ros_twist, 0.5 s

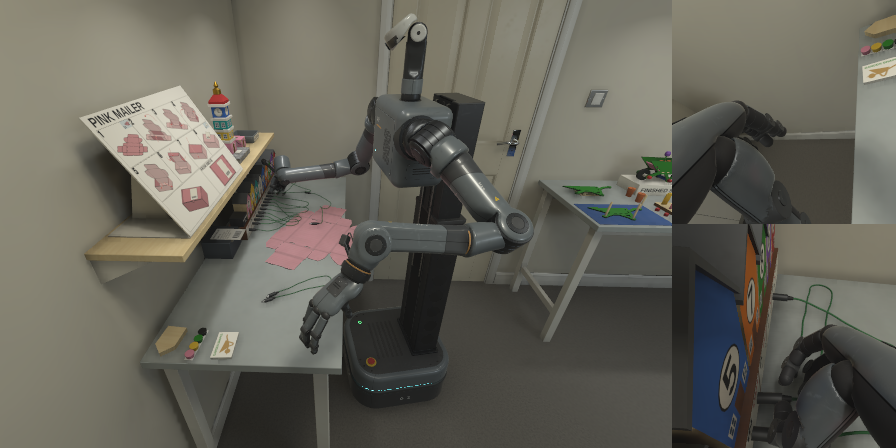R 537 -510 37, 49 -4 -87, -43 -88 -20, 6, tips 17 30 108, 25 63 109, 6 44 75, -13 41 67. L 386 525 174, 0 0 -100, -88 -47 0, 96, tips 17 13 122, 29 -106 123, 6 -107 125, -18 -107 121. Base. Camera 446 1035 743, -13 -85 -51, -99 15 0

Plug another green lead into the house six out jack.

right_twist: {linear: {x: -0.042, y: 0.008, z: 0.047}, angular: {x: 0.00, y: 0.00, z: 0.00}}
right_gripper: {position: 0.011}
right_thumb: {thumb_x: 0.000, thumb_y: -0.005, thumb_z: -0.001}
right_index: {index_x: 0.000, index_y: 0.002, index_z: -0.001}
right_middle: {middle_x: 0.000, middle_y: 0.000, middle_z: 0.000}
right_ring: {ring_x: 0.000, ring_y: 0.000, ring_z: 0.000}
left_twist: {linear: {x: 0.000, y: 0.000, z: 0.000}, angular: {x: 0.00, y: 0.00, z: 0.00}}
left_gripper: {position: 0.096}
left_thumb: {thumb_x: 0.000, thumb_y: 0.000, thumb_z: 0.000}
left_index: {index_x: 0.000, index_y: 0.000, index_z: 0.000}
left_middle: {middle_x: 0.000, middle_y: 0.000, middle_z: 0.000}
left_ring: {ring_x: 0.000, ring_y: 0.000, ring_z: 0.000}
cmd_vel: {linear: {x: 0.000, y: 0.000}, angular: {z: 0.000}}
